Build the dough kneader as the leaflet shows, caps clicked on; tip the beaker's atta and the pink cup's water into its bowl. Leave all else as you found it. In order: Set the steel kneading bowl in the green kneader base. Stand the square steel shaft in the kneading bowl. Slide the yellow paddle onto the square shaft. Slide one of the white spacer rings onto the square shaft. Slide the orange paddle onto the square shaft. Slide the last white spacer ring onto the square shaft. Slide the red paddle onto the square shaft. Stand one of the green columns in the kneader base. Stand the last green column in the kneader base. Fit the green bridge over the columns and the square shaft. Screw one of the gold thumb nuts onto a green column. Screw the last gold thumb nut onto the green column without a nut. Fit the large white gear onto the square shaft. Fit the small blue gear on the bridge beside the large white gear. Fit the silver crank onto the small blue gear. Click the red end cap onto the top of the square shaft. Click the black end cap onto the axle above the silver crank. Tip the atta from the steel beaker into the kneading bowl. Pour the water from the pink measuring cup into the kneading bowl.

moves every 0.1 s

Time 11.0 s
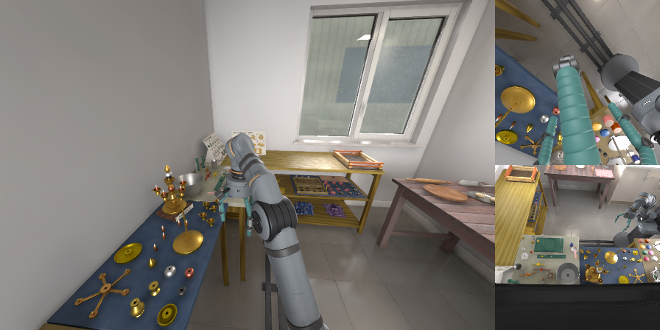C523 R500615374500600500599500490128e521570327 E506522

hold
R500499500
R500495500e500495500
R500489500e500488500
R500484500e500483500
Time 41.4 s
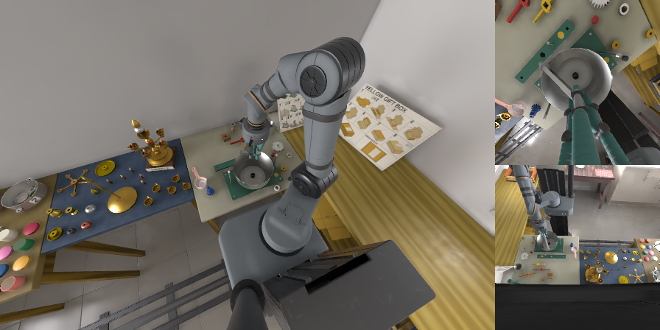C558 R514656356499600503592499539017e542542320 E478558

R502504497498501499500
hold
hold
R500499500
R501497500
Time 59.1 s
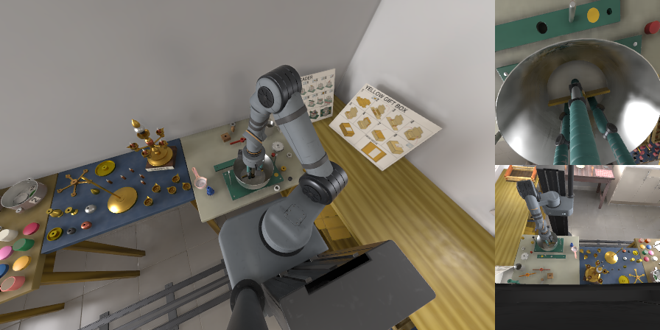C558 R513694353500600501561499580041e525563339 E478558

hold
R500498501
R500495500
R500488500e507493493
R500479499e511485487
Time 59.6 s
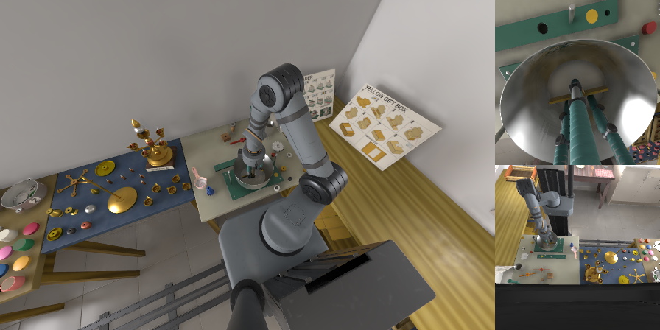C558 R513691353500600501561499579041e527561337 E478558

R500468499
R501459500
R501454500
R501452499499501500500
R505457497500505500500
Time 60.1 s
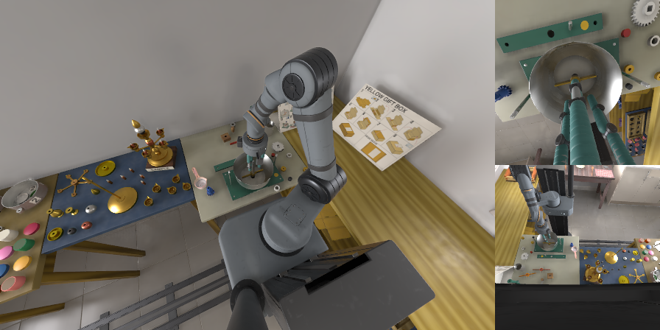C558 R513669353499600501561499579041e538548326 E478558

R511464494500510500500
R520478490500517500500
R527494486501525501500
R531506484501529501500e522499482
R533513483501530502500e521502483
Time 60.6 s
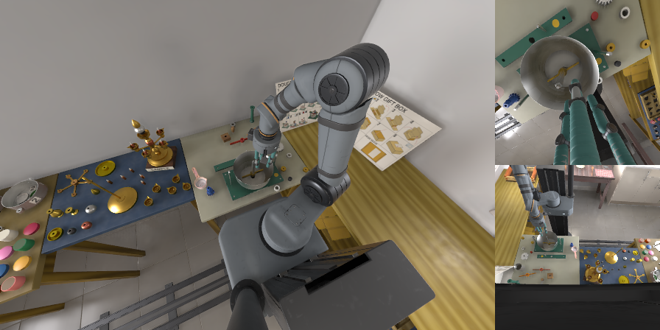C558 R523659348498600504582499557041e551542313 E478558

R534517482501531502500
R533519483501531502500e514505486
R530523484501529502500
R527529484501525503500
R520534489501519502500
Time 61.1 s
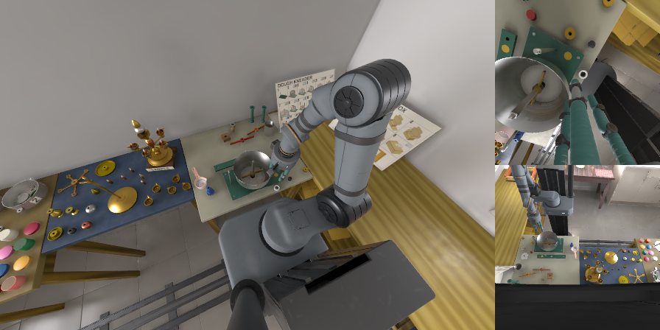C558 R540670339497600507600503504041e557546310 E478558

R513537495501512501500
R507535497500506500500
R502526499500503500500
R500513500
hold
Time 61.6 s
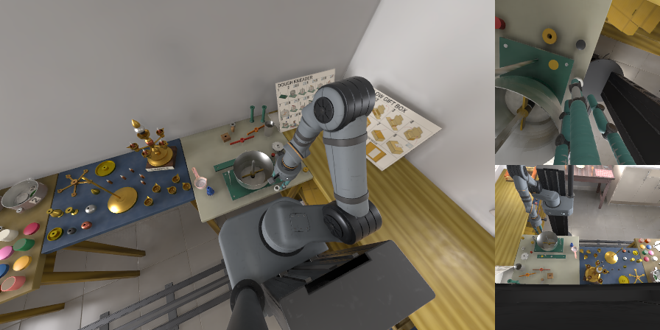C558 R546687336497600508599504487041e554557316 E478558

hold
hold
hold
R500504500500499501500
R501509501499499502500
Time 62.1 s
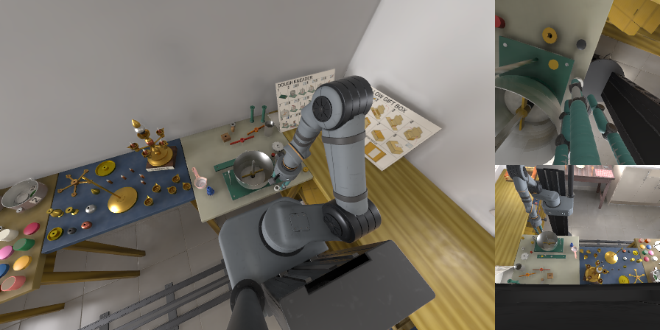C558 R546689337496600508599505488041e554557318 E478558

R501516502498500503500
R500521502497500504500
R500522500498500503500
R500521499499500502500
R500517500
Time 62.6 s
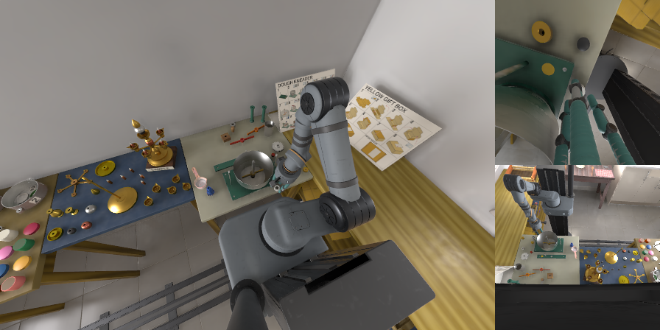C558 R546700337490599504599510487041e552566333 E478558

R500512501500500501500
R500507501
R500504500500500500481
hold
hold
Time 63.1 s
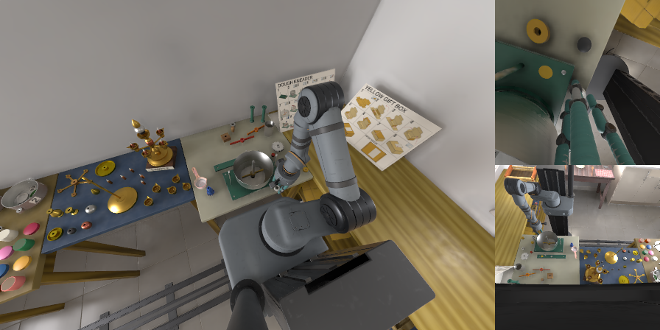C558 R546703337490599504599511487034e552570336 E478558

hold
Re502500495
hold
hold
R500497501500500500493
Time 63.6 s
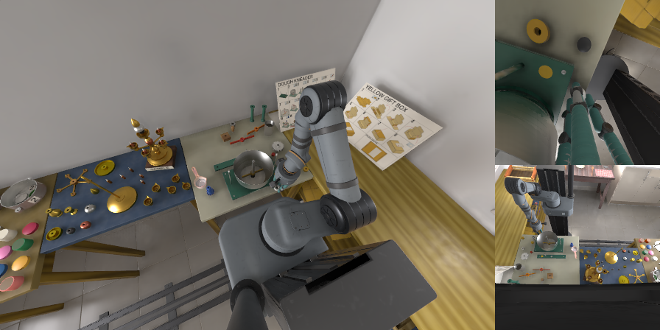C558 R546701337490599504599511487028e553569334 E478558

R501493501500500499500
R502486500501500497500
R502479500501499495504
R504472501500497494500
R507469503498496494500
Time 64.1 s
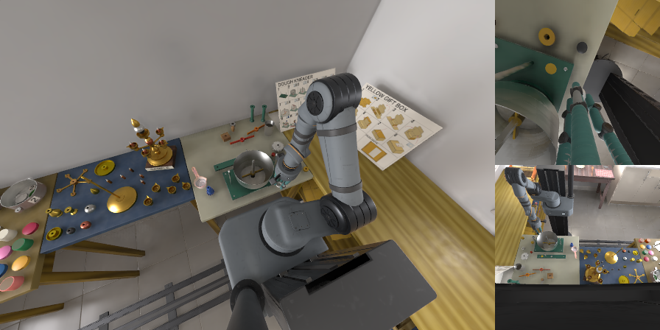C558 R548690338497600505599503490028e553560326 E478558

R510469505495494495500
R510469506493493496500
R504468508493491497500e512480483
R499466508494489498500e511487477
R487466509497487500500e502489482
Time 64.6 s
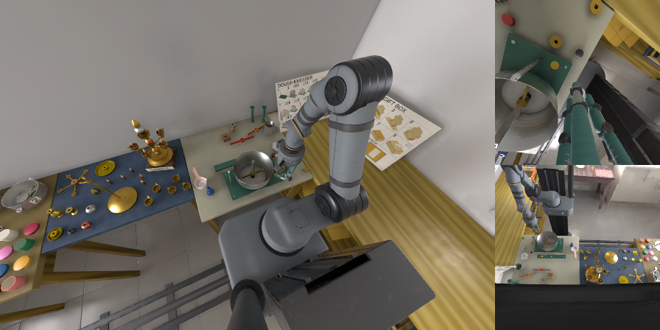C558 R549673342502600495600498507028e557549321 E478558

R472469516499485502500
R460471519500483502500
R454472518501482503500
R452473517502482504500
R453475517503482504500
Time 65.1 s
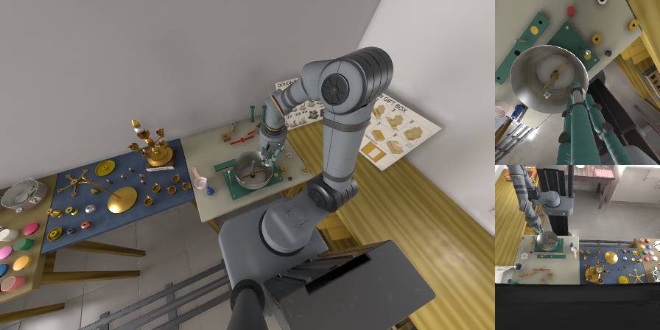C558 R527657350499600497592502538028e552544316 E478558

R459479516502484503500
R466483513502487503500
R477489509502492502500
R488494505501495501500
R495498502
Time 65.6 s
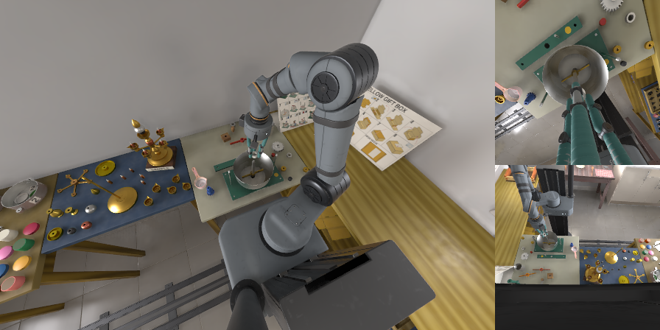C558 R514650355496600499584503554028e547543317 E478558

hold
hold
hold
R500502499
R500505498
R500509497500500501500
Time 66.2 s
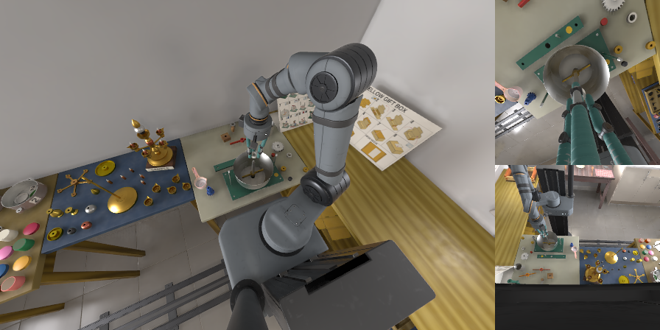C558 R514651355496600499584503554028e547544317 E478558

R499513496
R499514497
R500513498
R500512499
R500510500
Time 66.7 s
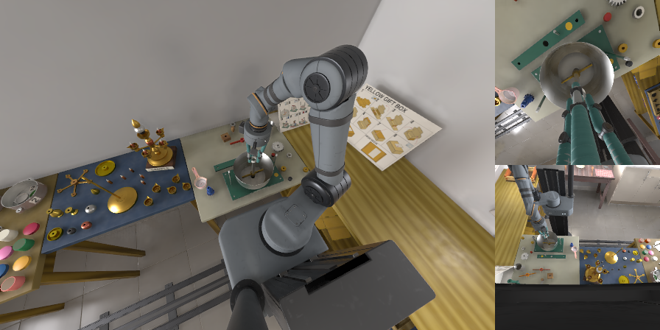C558 R513659354495600499584504554028e545545320 E478558

R500509500
R500508500
R500507500
R500506500
R500504500
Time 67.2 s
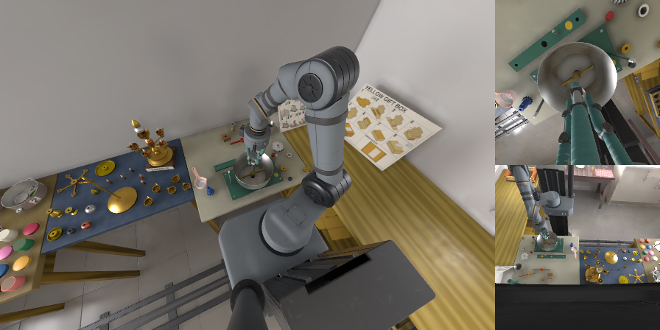C558 R513663354495600499584504554028e543547322 E478558

R500502500
R500501500
hold
hold
R500503500
R500506500
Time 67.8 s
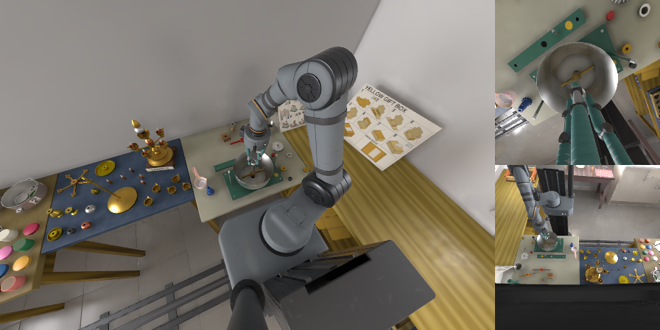C558 R513664354495600499584504554028e542547323 E478558

R500511500
R500515500
R500518500
R500520500
R500521500
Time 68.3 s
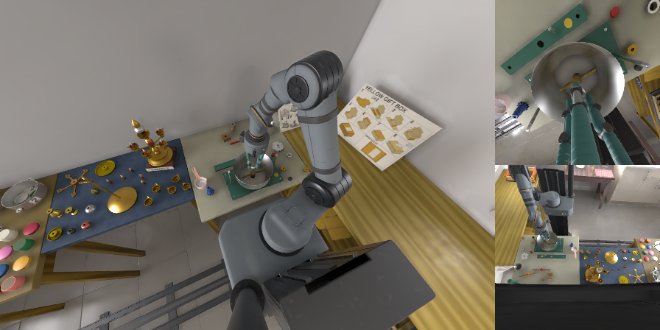C558 R513673354495600499584504554028e538551327 E478558

R500521500
R500520500
R500520500
R500519500
R499517501
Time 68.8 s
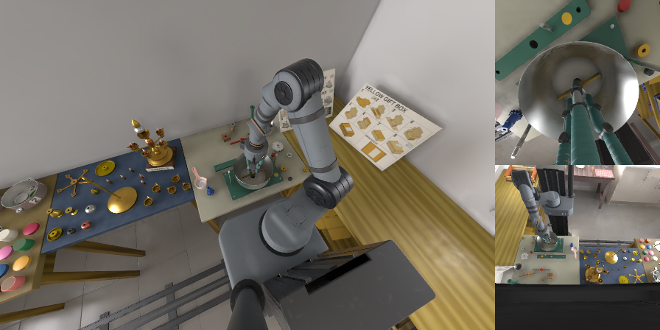C558 R513683354495600499584504554028e533557333 E478558

R499514501
R500510500
R500506500
R500503500
Re503503495
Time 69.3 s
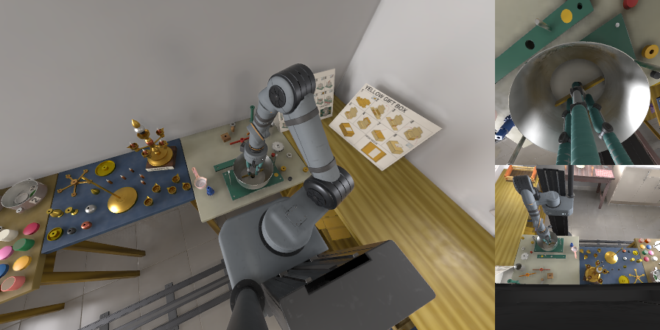C558 R513689354495600500584504554028e531561336 E478558

hold
R500501500
hold
R500501500500500500513
hold
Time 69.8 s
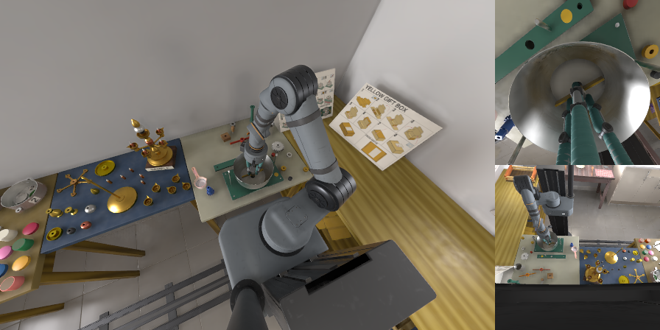C558 R513688354495600500584504554028e532561334 E478558

hold
hold
hold
hold
hold
R500497500
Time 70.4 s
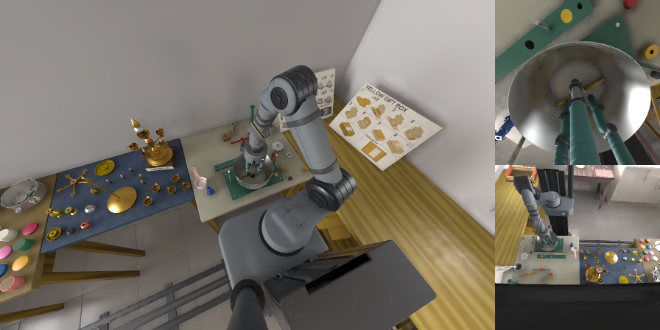C558 R513688354495600500584504554041e532561334 E478558

R500492500
R500482500
R500472500
R501462500
R501455500
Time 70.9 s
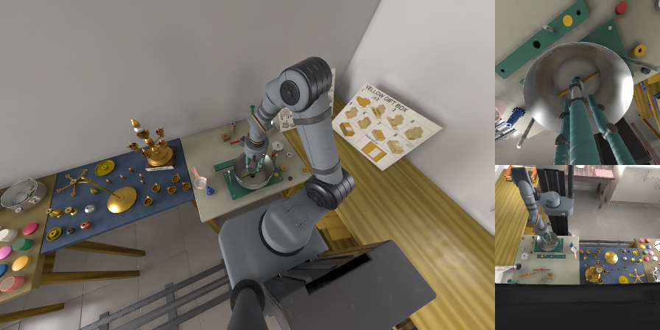C558 R513676354495600500584504554041e537553328 E478558

R501455505500501500500
R501460512500502500503
R502474524500504499500
R503488536501505499500
R503504547501507499500
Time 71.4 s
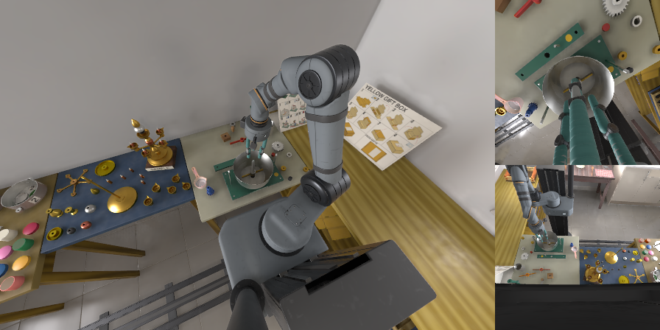C558 R514659364495600501587504550044e544547325 E478558

R504514553501508499500
R505519555502509499500
R504520554503509500500
R504521554503508500500
R505521555503508499500
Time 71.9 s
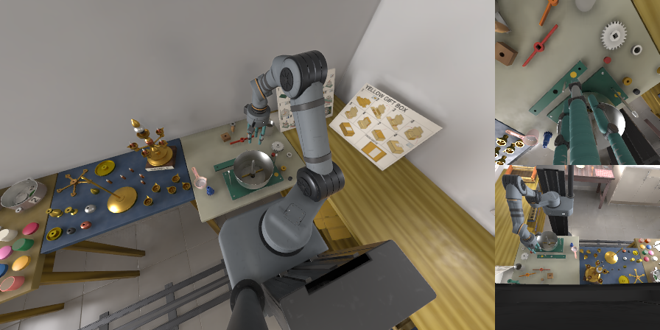C558 R517668392496600503594502535044e538559347 E478558

R504521555504508499500
R504521555504509500500e496532534
R504520555504509500500e496534533
R505520554504508500500e495538534
R504521554503508500500
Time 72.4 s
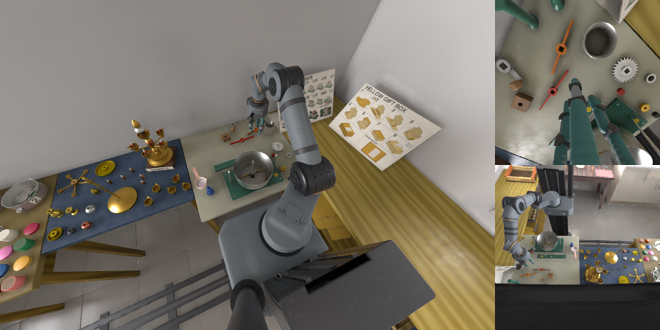C558 R519680422498600507598501520044e535578367 E478558

R504520551503508500500
R502518542504507500500
R502515533503505500500
R501510521502503500500
R500506511502501500500
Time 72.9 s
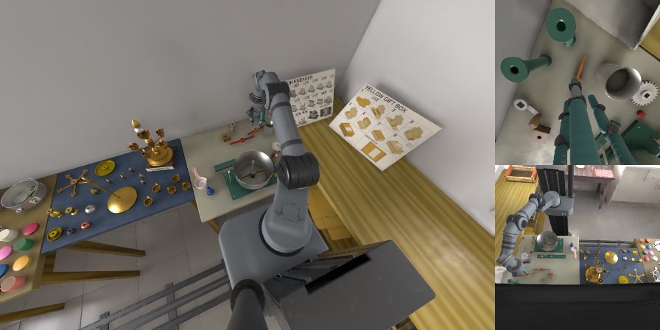C558 R521688441499600509600500509044e531596379 E478558

R500502505
hold
hold
hold
hold
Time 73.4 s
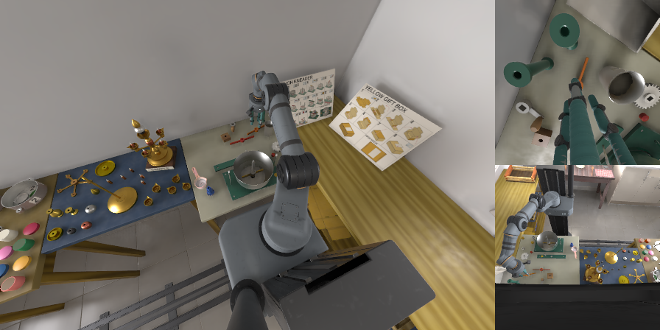C558 R521689442499599511600500509044e531597379 E478558

hold
R500504500
R501508501
R501514501500501500500
R501519501
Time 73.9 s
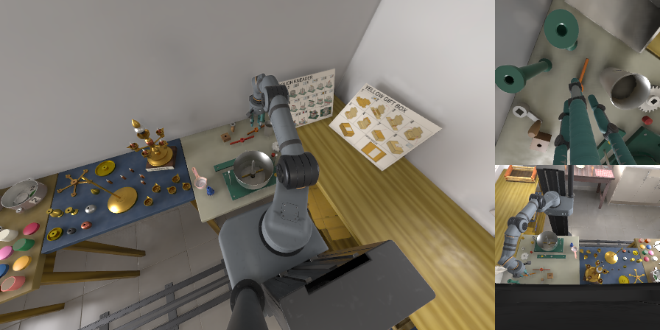C558 R522692443499599511600500508044e531599380 E478558

R500521501
R500519502
R500516501
R500512501
R500507500
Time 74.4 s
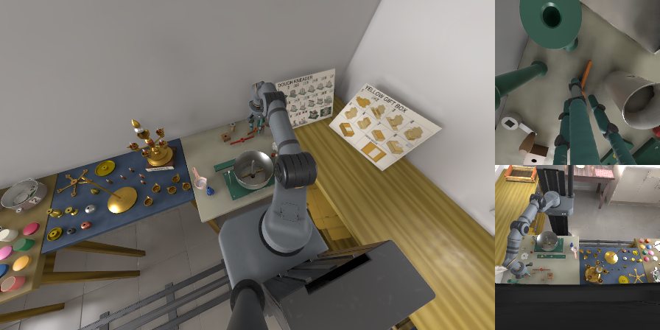C558 R522702443499599511600500508044e531606381 E478558

R500503500500500499476
R500501500
hold
hold
hold
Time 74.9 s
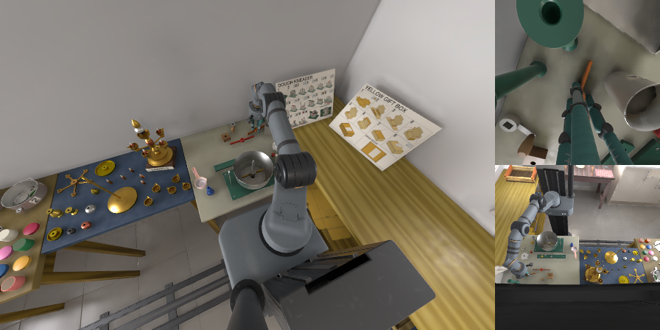C558 R522703443500599511600499508028e530607381 E478558

hold
R500499500
R500496500
R500490499500500500490
R500479495500498500500
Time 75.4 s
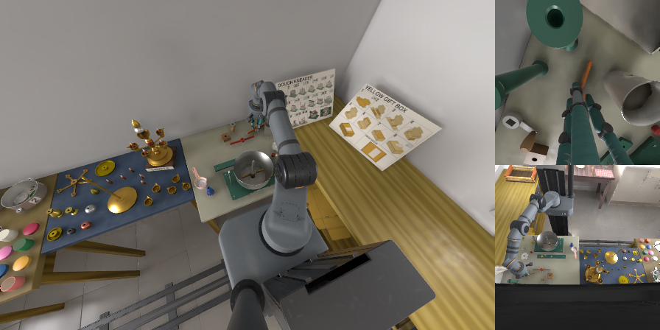C558 R522701443500599511600499508028e530605381 E478558

R500467490500496500500
R499457483499493500500
R498453476498490499500e507457480
R496456467498486499500
R496462458498482499500
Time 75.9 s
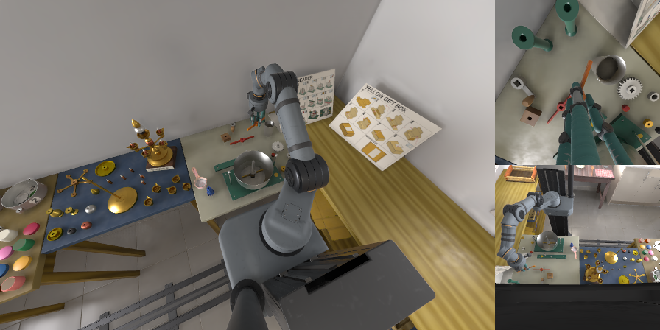C558 R520677430499599511596498527027e534583371 E478558

R495470449497478499500
R494475444497476498500
R494478443497475498500
R494479442497475499500
R495479442496475499500
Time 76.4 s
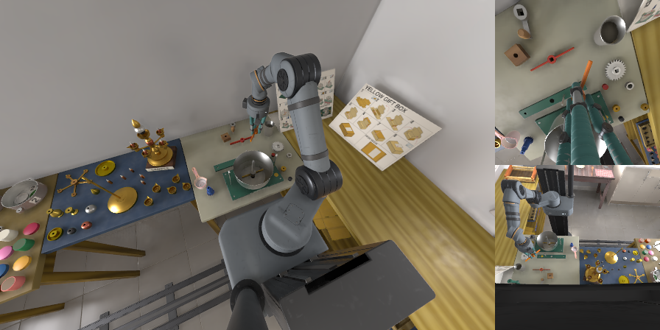C558 R517664401497600508574496567027e538561350 E478558

R495479442497474499500
R493480443497474499500
R493481442497474499500
R494484443497474499500
R494486444497475499500
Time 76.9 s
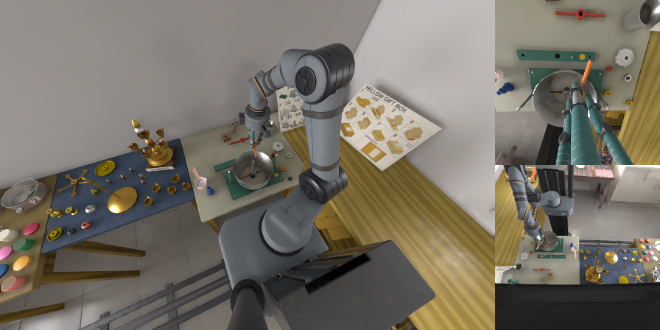C558 R514653370496600505535497594027e543547328 E478558

R495490453497479500500
R496493463498483500500
R497496476498489500500
R498498488498494500500
R499500496
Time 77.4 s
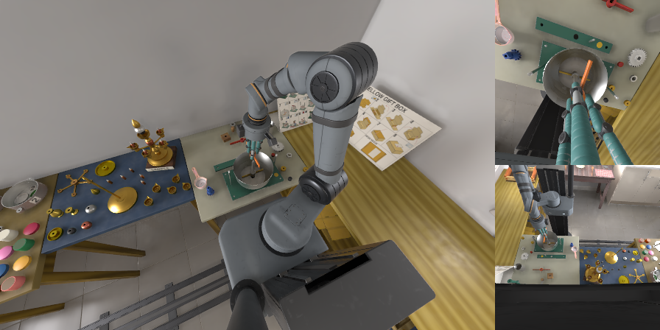C558 R512650355495600501513499599027e547543317 E478558

R499500499
hold
hold
R501502500
R501505499501500501500
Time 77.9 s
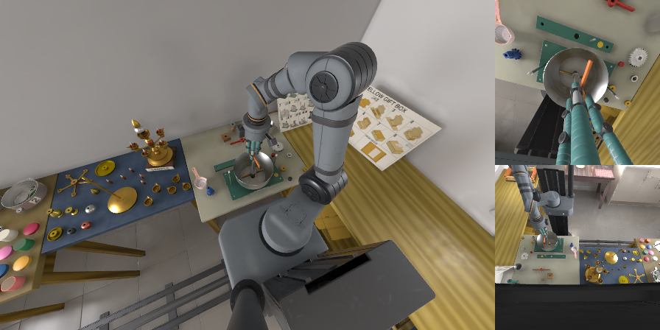C558 R512651355495600501513500599027e546543317 E478558

R502508498501500502500
R503510497501500502500
R503512498501499502500
R502513498
R501512499500500501500
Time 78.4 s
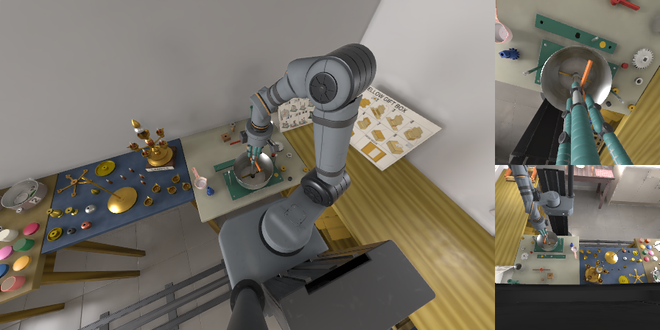C558 R513657354492600502512498599027e547544318 E478558

R500510499
R500508500e500504502
R500507500e500504501
R500506500
R500506500
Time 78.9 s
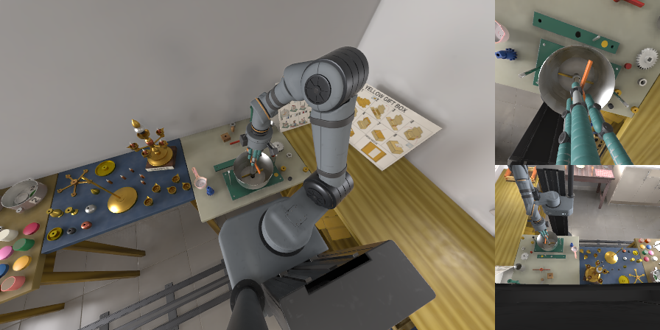C558 R513661354492600503513499599027e545546319 E478558

R500506500
R500506500
R500504500
R500502500
R500501500
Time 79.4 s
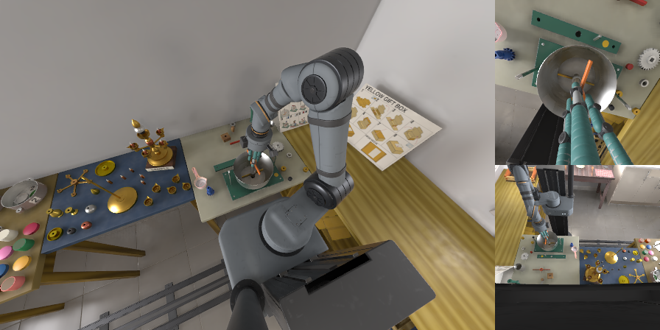C558 R513664354492600503512499599027e544546321 E478558

hold
hold
R500502500
R500506500
R500512500
R500516500
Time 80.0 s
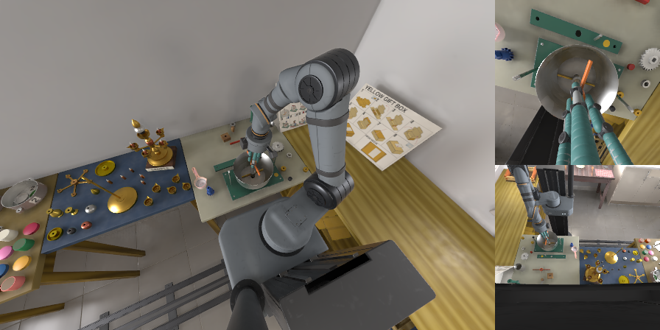C558 R513667354492600502512499599027e543548322 E478558

R500519501
R500521501
R500522500
R500522500
R500520500
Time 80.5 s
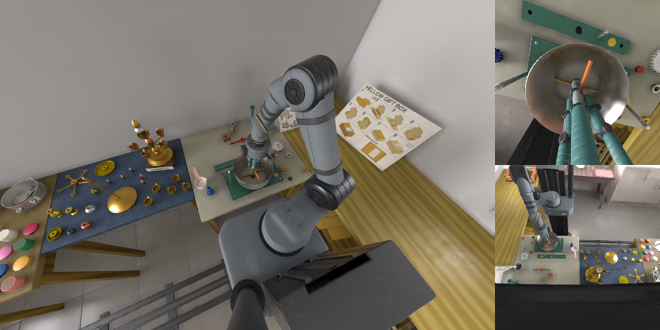C558 R513678354492600502513499599027e538553329 E478558

R500518500
R500515500
R500511500
R500506501
R500503500
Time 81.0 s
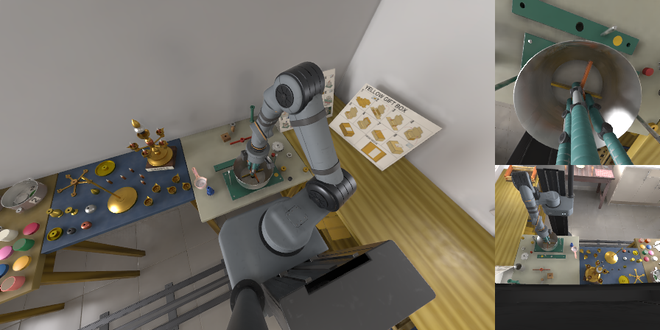C558 R513685354492600503513499599027e535558332 E478558

hold
R499501501
hold
hold
R499501501500500501514
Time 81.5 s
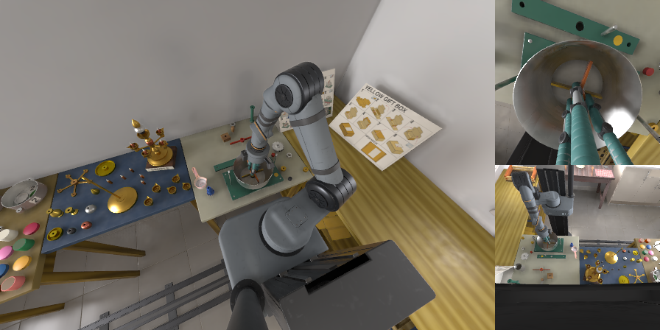C558 R513686354492600502513499599027e534558333 E478558

hold
hold
hold
hold
hold
R500499500
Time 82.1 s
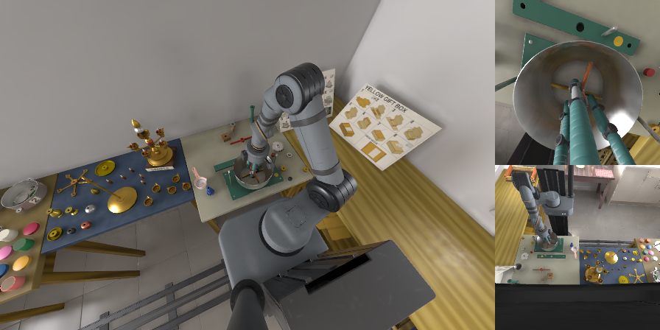C558 R513686354491600502512499599041e535559333 E478558

R501496500
R501488500
R500478500
R500468499
R500459499
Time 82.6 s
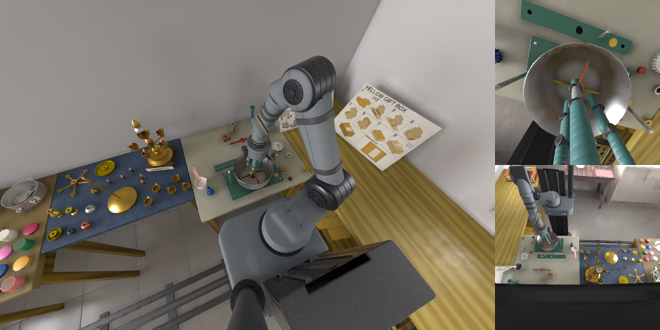C558 R513676354491600502513499599041e539552328 E478558

R504457502500500499506
R509460506
R518469512
R530480520499500498500
R539491526
